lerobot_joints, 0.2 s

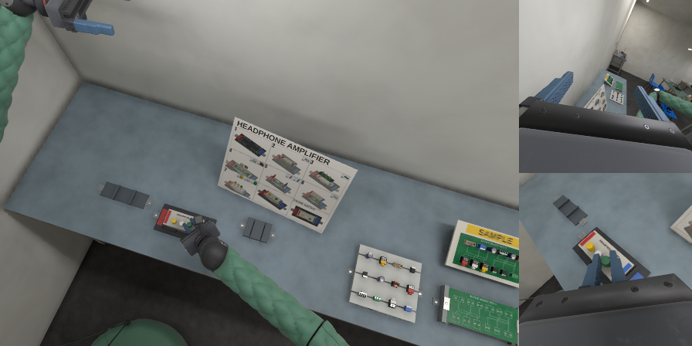R joints 51 63 -86 125 -142 27 25, 616 -160 88, 45 62 -64, 81 -59 -1, 17. L joints 62 20 -24 90 -79 65 -25, 893 23 660, 15 -99 -7, -98 -16 14, 110. Torso joints 794. Camera 374 -404 1230, 39 5 -92, 26 -96 5
{"right_j1.pos": 51.2, "right_j2.pos": 63.3, "right_j3.pos": -86.2, "right_j4.pos": 125.1, "right_j5.pos": -142.3, "right_j6.pos": 27.1, "right_j7.pos": 25.3, "right_grip.pos": 15, "left_j1.pos": 62.0, "left_j2.pos": 19.8, "left_j3.pos": -24.5, "left_j4.pos": 89.7, "left_j5.pos": -78.7, "left_j6.pos": 65.4, "left_j7.pos": -25.0, "left_grip.pos": 100, "t1.pos": 794.3}

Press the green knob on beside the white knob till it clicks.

{"right_j1.pos": 51.2, "right_j2.pos": 63.3, "right_j3.pos": -86.2, "right_j4.pos": 125.0, "right_j5.pos": -142.2, "right_j6.pos": 27.0, "right_j7.pos": 25.2, "right_grip.pos": 7, "left_j1.pos": 62.0, "left_j2.pos": 19.8, "left_j3.pos": -24.5, "left_j4.pos": 89.6, "left_j5.pos": -78.6, "left_j6.pos": 65.4, "left_j7.pos": -25.0, "left_grip.pos": 100, "t1.pos": 794.3}
